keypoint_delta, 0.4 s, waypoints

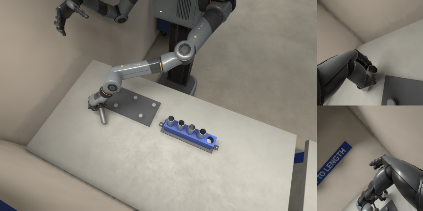R -368 490 616, 52 14 -84, -85 5 -52, 96, tips 17 -13 122, 29 106 123, 6 107 125, -18 107 121. L -339 839 388, -7 99 -11, 96 10 27, 25, tips 17 -25 124, 25 -66 125, 6 -67 125, -13 -42 56. Base. Camera 906, -2 91 42, 100 2 0

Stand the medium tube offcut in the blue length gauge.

R500500500t500500500 L507487461461495555498499547t502481495i499510497m500509497r500500500 B500500500
